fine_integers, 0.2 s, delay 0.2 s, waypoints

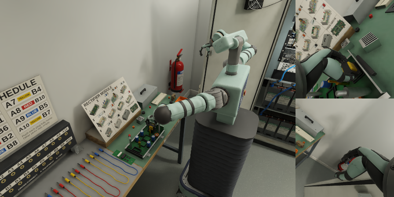R 297 -408 370, 0 0 -100, 98 -18 0, 39, tips 13 14 105, 20 64 106, 5 65 105. L 419 268 59, 0 2 -100, -100 1 0, 38, tips 12 -13 105, 20 -63 105, 5 -63 106. Base. Camera -119 1124 995, 45 -69 -57, -85 -53 -4
29705,-40769,37044,24122,20120,-4,3852,1291,1350,10485,2004,6449,10580,537,6477,10546,41919,26815,5943,-22040,22228,194,3802,1247,-1278,10471,2006,-6342,10537,514,-6339,10560,0,0,0

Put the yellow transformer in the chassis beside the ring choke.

29620,-40768,37099,24113,20114,4,3855,1279,1333,10484,2002,6450,10578,535,6425,10545,41919,26815,5143,-22073,22261,64,2392,1465,-4154,9675,1892,-4902,10226,468,-4891,10120,-3,-77,-1
